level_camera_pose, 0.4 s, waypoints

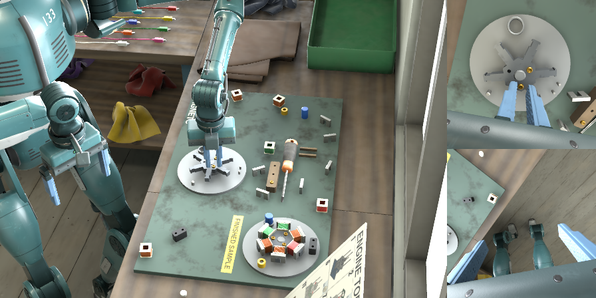R -342 1044 1070, 0 100 0, -76 0 -65, 110. L -86 1239 1330, 0 100 0, 100 0 3, 16. Base. Camera 1301, -3 67 74, 100 5 0
R415761517500600500424500435110 L478810582500600500600500503016 B500500500

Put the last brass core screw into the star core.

L485806580500600500586500551019
